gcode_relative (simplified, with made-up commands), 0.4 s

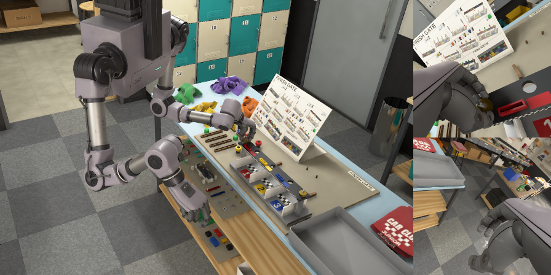R 481 -331 324, 0 0 -100, 100 0 0, 43, tips 15 18 124, 23 76 125, 5 76 125, -11 40 65, -27 38 59. L 349 349 161, 0 0 -100, -32 -95 1, 22, tips 16 -28 124, 22 -66 125, 5 -65 125, -11 -40 65, -27 -37 59. Base. Camera 907 -1070 1203, -39 73 -57, 87 50 4

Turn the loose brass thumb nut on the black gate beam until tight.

T1 G91 G1 X0.0 Y0.0 Z0.0 A0.0 B0.0 C0.0 S42.3
T2 G91 G1 X-0.9 Y-1.4 Z-0.3 A0.1 B0.0 C-45.9 S5.3
T2 M100 (thumb) 1.7 -13.8 -6.7
T2 M100 (index) 0.0 8.2 -2.9
T2 M100 (middle) 0.0 7.0 -2.9
T2 M100 (ring) -0.1 0.7 -3.7
T2 M100 (little) 0.0 0.0 -1.4
